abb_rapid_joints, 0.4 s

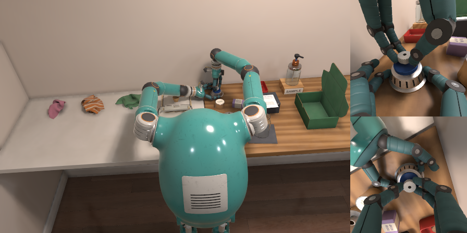R joints 110 36 -86 47 101 -85 58, 648 -136 55, -1 -1 -100, 92 -40 0, 17, tips 0 -17 145, 12 16 146, -12 17 146. L joints 104 26 -114 55 -134 -32 -45, 644 -131 18, 24 -92 -31, -97 -21 -14, 78, tips 0 39 146, 12 -69 147, -12 -43 148. Torso joints 433. Base. Camera -953 38 1216, 76 5 -65, 0 -100 -8
T_ROB_R: MoveAbsJ [109.6,36.0,-86.0,47.5,100.9,-85.3,57.7], vmax, fine, tool0;
T_ROB_R: g_MoveTo 16.6;
T_ROB_R: Set_thumb [0.0,-17.3,145.1];
T_ROB_R: Set_index [11.5,15.8,146.3];
T_ROB_R: Set_middle [-11.5,17.0,146.5];
T_ROB_L: MoveAbsJ [103.9,26.3,-113.8,54.9,-134.0,-32.2,-45.4], vmax, fine, tool0;
T_ROB_L: g_MoveTo 77.6;
T_ROB_L: Set_thumb [0.0,38.6,145.9];
T_ROB_L: Set_index [11.5,-69.1,146.8];
T_ROB_L: Set_middle [-11.5,-43.1,147.7];
Set_torso [432.7];
Set_base [0.0,0.0,0.0];

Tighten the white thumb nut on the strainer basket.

T_ROB_R: MoveAbsJ [111.1,36.0,-88.8,46.9,103.7,-84.5,107.9], vmax, fine, tool0;
T_ROB_R: g_MoveTo 1.3;
T_ROB_R: Set_thumb [0.0,-5.9,140.5];
T_ROB_R: Set_index [11.5,7.0,143.0];
T_ROB_R: Set_middle [-11.5,8.1,143.5];
T_ROB_L: MoveAbsJ [104.0,26.5,-113.8,55.3,-134.1,-31.5,-45.9], vmax, fine, tool0;
T_ROB_L: g_MoveTo 62.7;
T_ROB_L: Set_thumb [0.0,31.1,145.1];
T_ROB_L: Set_index [11.5,-69.0,146.9];
T_ROB_L: Set_middle [-11.5,-18.9,143.7];
Set_torso [430.8];
Set_base [0.1,0.0,0.0];
